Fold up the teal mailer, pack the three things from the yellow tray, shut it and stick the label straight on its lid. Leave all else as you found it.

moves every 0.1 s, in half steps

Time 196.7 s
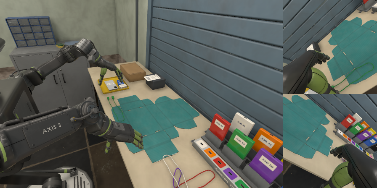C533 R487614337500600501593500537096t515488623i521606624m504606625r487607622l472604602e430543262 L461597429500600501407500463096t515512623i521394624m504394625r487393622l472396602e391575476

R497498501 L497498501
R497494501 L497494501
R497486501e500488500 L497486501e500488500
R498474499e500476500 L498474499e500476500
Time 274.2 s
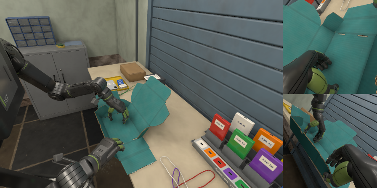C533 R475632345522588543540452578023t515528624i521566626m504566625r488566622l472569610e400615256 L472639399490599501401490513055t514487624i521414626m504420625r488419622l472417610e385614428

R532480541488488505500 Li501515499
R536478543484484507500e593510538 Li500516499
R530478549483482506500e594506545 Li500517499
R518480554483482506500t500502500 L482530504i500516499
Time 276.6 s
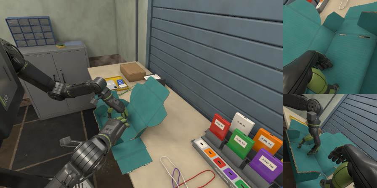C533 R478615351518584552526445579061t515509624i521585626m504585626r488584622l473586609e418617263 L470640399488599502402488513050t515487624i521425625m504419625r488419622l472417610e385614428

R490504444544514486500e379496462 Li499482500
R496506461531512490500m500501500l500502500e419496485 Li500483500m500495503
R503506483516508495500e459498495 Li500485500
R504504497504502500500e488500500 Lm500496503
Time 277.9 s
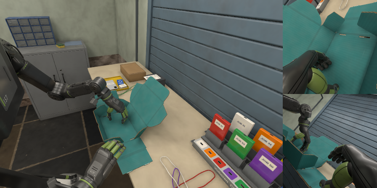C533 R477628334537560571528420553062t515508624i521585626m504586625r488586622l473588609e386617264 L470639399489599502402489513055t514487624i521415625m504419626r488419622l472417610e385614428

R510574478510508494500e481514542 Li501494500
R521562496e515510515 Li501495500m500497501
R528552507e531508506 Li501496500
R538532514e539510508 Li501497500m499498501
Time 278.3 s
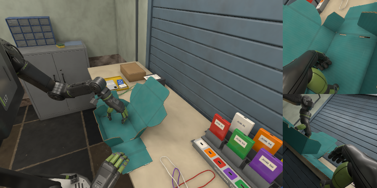C533 R481640333540557572528418550062t515508624i521585626m504586625r488586622l473588609e387620270 L470639399489599502401489513055t514487624i521415625m504419626r488419622l472417610e385614428

R541510521e543510510 Li501498501
R538488519e536506502
R526470515 Li501499501
R512450511496500503500 Li501499501
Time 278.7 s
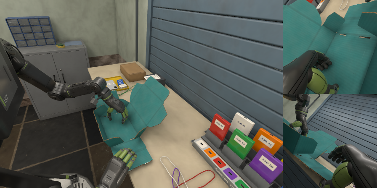C533 R488637337539558571528418551063t516508624i521585626m504586625r488586622l473588609e394621270 L471639399489599501401489513054t514487624i521416625m504420626r488419622l472417610e385614428

R502434513494500503500 Li501500501
R494428519494500503500t499501500
R491428529496500503500 Li501501501
R485432540495500504500
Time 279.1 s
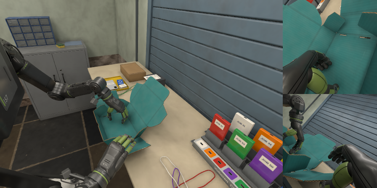C533 R486621341538562569530421554064t515507624i521585626m504586625r488586622l473588609e397618261 L471639399489599501401489513053t514487624i521417626m504420626r488419622l472417610e385614428

R481440547494500503500 Li501502500
R476450555495500502500t500502501
R473458561496500503500t500503501 Li501503500m500497500
R473470561495500504500
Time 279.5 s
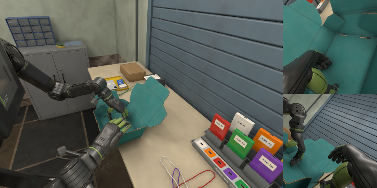C533 R481611353537565566531424557064t514507625i521585626m504586625r488586622l473588609e403616258 L471640399489599501401489513053t514487624i521417625m504420625r488419622l472417610e385614428

R476480555t501504500
R480490544496500503500t502503500 Li500504501
R485494531
R493496517 Li500505501m500497501
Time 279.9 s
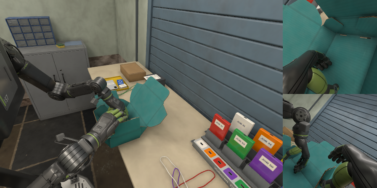C533 R477609361536567565532426559062t514508625i521585626m504586625r488586622l473588609e402621268 L471640399489599501401489513053t514487624i521418625m504419625r488419622l472417610e385614428

hold
Rt502502499
Li500505500
Lm500498500
Rt502501500 Li500506500
R499500502
R499502502
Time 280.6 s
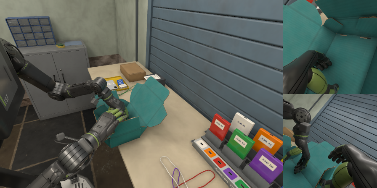C533 R477609361536567565532426559061t515509624i521585626m504586625r488586622l473588609e402621268 L471640399489599501401489513053t514487624i521418625m504419625r488419622l472417610e385614428

Rt502500500 Li501506500
Li501507500
hold
Rt502499501
R500500500t502495501i500503500m500503500r500503500l500502500 Lt501509500i500498501m500489500r500491500l500492499
R506504490498496503500 Lt501510500i500494501m500485500r500490500l500491498
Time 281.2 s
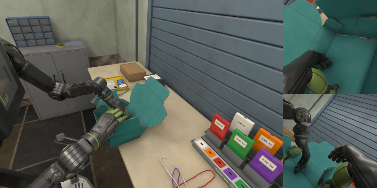C533 R477610360535567565532426559065t516507625i521587626m504587625r488588622l473590609e402621268 L471640399489599501401489513060t515491624i521418625m504415625r488414622l472411609e385614428

R515510477494492506500t501495500m500502500 Li500493501m500485500
R523516463493488508500e540474449 Lt500504500i501492501m500488500
R531524453493488512500 Li501492500
R532530451492490514500 Li501492500
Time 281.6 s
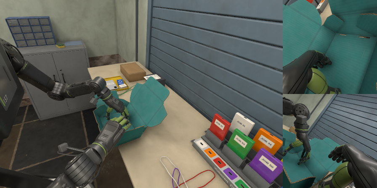C533 R480613353526572564532431565069t516504625i521588626m504588625r488589622l473589609e409616258 L470639399489599501401489513072t515497624i521415626m504406625r488409622l473411609e385614428

R525534450490492517500 Li501491500m500496501
R512536441488492525500t500501500 Li501490500
R507530430486496533500t499492500i500510500m500510500r500510500l500508497 Li501488499m500497501
R512514417487502543500t499487499i500512500m500515500r500515500l499513494 Li501487499m500498501
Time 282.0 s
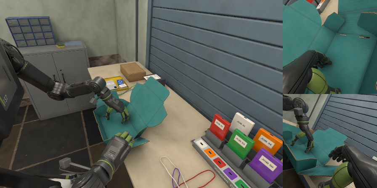C533 R483621337506581558543445572080t515499625i521594626m504594626r487595622l473593608e414608248 L470639399489599501401489513073t515498624i521414626m504405625r488409622l473411609e385614428

R520498410489508553500r500512499 L494524503i501487498m500499501
R526492412493512558500i500506499l499507497 L489508503i501486498m500500501
R526496425498516556500 L485486503501498510500i500486498m500501501
R513520459513522551500 L477452503500496504500i500498500m500504502
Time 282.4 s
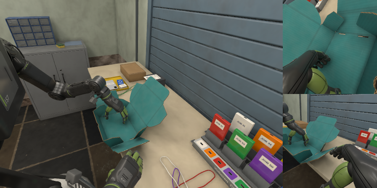C533 R487620319478579558568470567096t515491624i521602625m504603625r487603621l472602604e418598238 L468637399486599502402486512080t515498624i522400624m504405626r488409622l473411609e385614429

R499538493523526540500 L471420498499494493500i499507501m500504501
R489542512526524528500 L466412483499490481500i500508501m500503500
R487534516521518516500 L461418467498488474500i500506500m500502499
R492518510510510506500 L451436457499484470500
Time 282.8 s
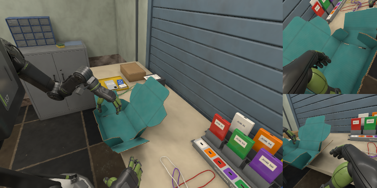C533 R485628322474562574583474550096t515491624i521603625m504603625r487603621l472602603e411605243 L461619394502600500400502504074t515498624i521409625m504409626r488409622l473411609e383614429

L438458454500482470500
L429490463501482473500
L434522475502480476500
L456556489503478479500
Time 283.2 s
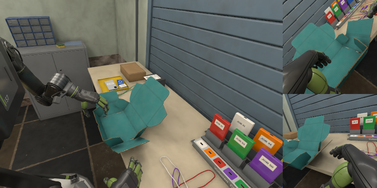C533 R486628321475562574583474550096t515491624i521603625m504603625r487603621l472602603e410605244 L449620387522598503403522488073t515498624i521409625m504409625r488409622l473411609e367621424

L484576500503478483500
L507580504502482488500
L520574504503486490500e471504486
L525564505503490495500
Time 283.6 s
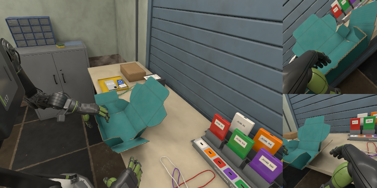C533 R485628321475562574583474550096t515491624i521603625m504603625r487603621l472602603e410605244 L451637388530595509408531477073t515498624i521409625m504409625r488409622l473411609e354623420

L522556505502492497500
L516544504
L509534505
L506526506
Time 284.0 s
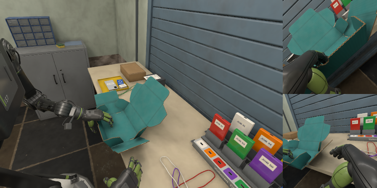C533 R485628321475562574583474550096t515491624i521603625m504603625r487603621l472602603e410605244 L455645389532594510409533474073t515498624i521409625m504410624r488409622l473411609e353623419

L502528505
L500530504
L501528507497502510500
L500524512495510522500m500500503
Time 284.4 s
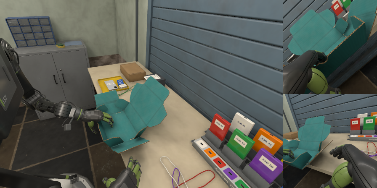C533 R485628321475562574583474550096t515491624i521603625m504603625r487603621l472602603e410605244 L455645389533594509409534476074t515498624i521409625m504409623r488409622l473411609e352623419

L502520517493520533500i500501501
L503516520492528544500m500500504
L503516520492530548500
L501518519495528545500m500497505
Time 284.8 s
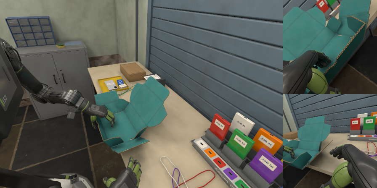C533 R485628321475562574583474550096t515491624i521603625m504603625r487603621l472602603e410605244 L455642391513599501401513494072t515498624i521409625m504413624r488409622l473411609e361619429

L498522515497522537500
L496526511498512529500m500494504
Li500501500m499492504
Lt500499500m499491504
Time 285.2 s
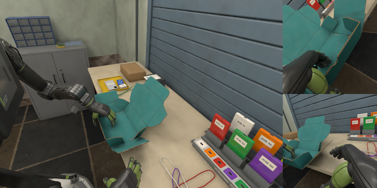C533 R485628321475562574583474550096t515491624i521603625m504603625r487603621l472602603e410605244 L456641392504600500400504502070t515497624i521409626m505414625r488409622l473411609e367617433

Lm499490504
Lm499489503
Lm498488503
R506500506 Li501500500m498487503
Lm498486503
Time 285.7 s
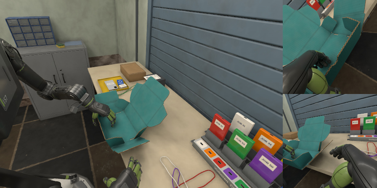C533 R485628321475562574583474550096t515491624i521603625m504603625r487603621l472602603e410605244 L455641392504600500400504502070t515497624i521409625m504413625r488409622l473410609e367617433

R505500503 Lm498486503
Lm498485503
Lm498484503
hold
Lm498483503
Rt500499500i501501500m501501500r500487501l500497502
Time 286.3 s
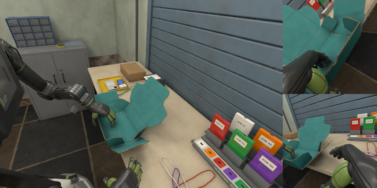C533 R485628321475562574583474550096t515491624i521603625m504603625r487603621l472602603e411606244 L455641392504600500400504502071t515497624i522409625m504412625r488409622l473410609e367617433

Rt500498500i502502500m501502500r500459492l502476506 Li499500500m498483502
Rt500498500i502502500m502503500r502440464l506445493 Lm498482502
Ri502502500r503455447l507442464
Rt500499500r502482458l505467454
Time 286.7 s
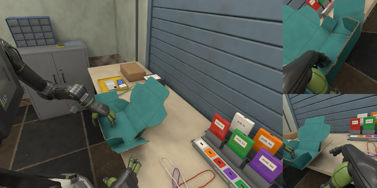C533 R485628321475562574583474550096t515489623i524605624m506606626r490540577l479539583e411606244 L455641392504600500400504502071t515497624i521409625m504412625r488409622l473410609e367617433

Rl501494466 Lm498482502
Rl500501489
Rr500500498 Lm498481502
Rl500500498 L498532508500502516500
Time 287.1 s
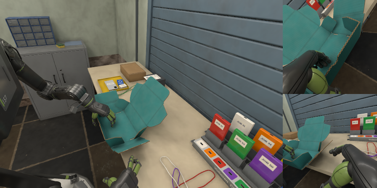C533 R485628321475562574583474550096t515488623i524604625m506606626r490540567l479538562e411606244 L455641392504600500400504502071t515497624i521409625m504412625r488409622l473410609e367617433

Rl500500498 L499530511502506522500i500501500
L499528511502510526500
Rl500500499 L500526512502514529500m499481501
L499524513501514530500t500501500i501501500
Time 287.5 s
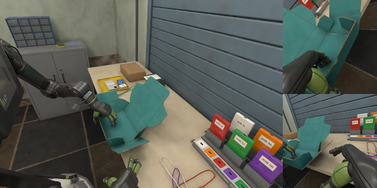C533 R486628321475562574583474550096t515488623i524604625m506606626r490540566l478539560e411606244 L456640392495600501401495511073t515497624i521409625m504407625r488409622l473410609e372615435

L498524512501514530500
L499524511502512529500
L497524510502510526500t499500500m498488502
L495526509502508522500
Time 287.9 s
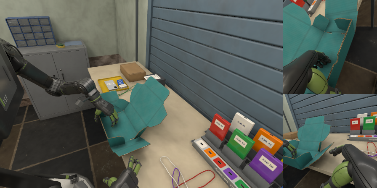C533 R486628321475562574583474550096t515488623i524604625m506606626r490540566l478539560e411605244 L456639393486599503403486519076t516498624i521409625m504406625r488409622l473410609e378612436

Lt499499500m499489502
Li500501500
Lm499490502
Rt500504502i500498501m500498500 Lt498499500m499490503
R499510511501500503500t500508502i500497501m500497500 L492528507m499491503
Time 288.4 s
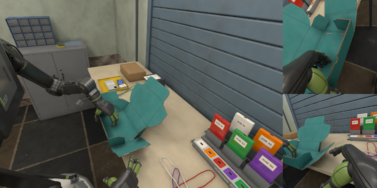C533 R486628321475562574583474550096t515489623i524604625m506606626r490540566l478539560e410605244 L456639393485599503403485520075t516498624i521409625m504406625r488409622l473410609e379612436

R496526519504498505500t500502501i500499500m500499500 L492526507t498498500
R495534525507498504500t500503500i500496500m500496500 Lm499492503
R493536526507498504500t500504500i500496500m500496500
R493516526i500495500m500496500 Lm499493502
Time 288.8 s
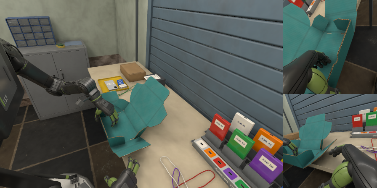C533 R484635326472558576583474550090t515495625i524599626m506601625r490540566l478539560e410610249 L456639393485599503403485520074t515497624i521410625m504407626r488409622l473409609e379612436

R495490525497500498500t500504500i500496500m500495500 Lm499493502
R495468529486498488500t500503500i500496500
R495456534478494474500t500504500i500496500m500495500 Lm499494502
R496454537477488467500t500504500i500496500m500495500 Lm499495502
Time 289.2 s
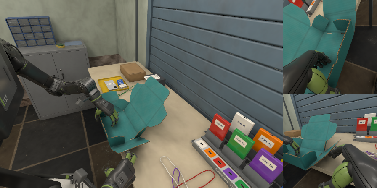C533 R483629331477567570579471554079t515500625i523593626m506596625r490540566l478539560e412607246 L456639393485599503403485520074t515497624i521410625m504407626r488409622l473409609e379612436

R495460541486482467500t500504500i500496500m500495500
R496466544491478470500t500504500i500496500m500495500 Lm499496502
R493468549493478471500i500499500m500498500
R491474552493478471500t500515500i500493500m500493499r500501498l501501498 Lm499496502
